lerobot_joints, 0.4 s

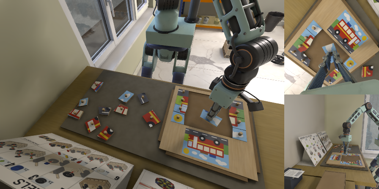R joints -19 45 20 89 -18 49 -14, 498 297 93, 0 1 -100, 86 -51 0, 11. Torso joints 368. Base. Camera 825 151 576, -57 -25 -78, -32 94 -7
{"j1.pos": -18.6, "j2.pos": 44.6, "j3.pos": 19.8, "j4.pos": 89.3, "j5.pos": -18.2, "j6.pos": 48.9, "j7.pos": -14.1, "grip.pos": 8, "t1.pos": 367.8, "forward.pos": 0.0, "left.pos": 0.0, "turn_left.pos": 0.0}

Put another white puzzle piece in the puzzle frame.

{"j1.pos": -21.0, "j2.pos": 51.3, "j3.pos": 23.2, "j4.pos": 79.5, "j5.pos": -22.1, "j6.pos": 53.1, "j7.pos": -26.3, "grip.pos": 0, "t1.pos": 367.8, "forward.pos": 0.0, "left.pos": 0.0, "turn_left.pos": 0.0}
